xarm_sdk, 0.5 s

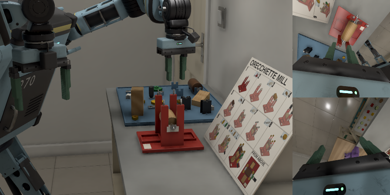R 382 -402 253, 0 0 -100, 48 88 0, 110. L 572 70 211, 0 0 -100, -78 -63 0, 34. Base. Camera 907 -1251 543, -30 91 -28, 95 31 -1
right.set_servo_cartesian([382.4, -401.6, 253.5, -179.9, 0.1, 151.6])
right.set_gripper_position(850)
left.set_servo_cartesian([571.8, 70.3, 210.6, -179.9, 0.0, -51.0])
left.set_gripper_position(263)
base.move(0.0, 0.0, 0.0)

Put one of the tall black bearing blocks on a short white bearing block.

right.set_servo_cartesian([382.9, -400.9, 253.4, -179.8, 0.1, 151.6])
left.set_servo_cartesian([600.2, 206.2, 160.2, -179.5, -0.1, -4.0])
base.move(-0.1, 0.0, 0.0)
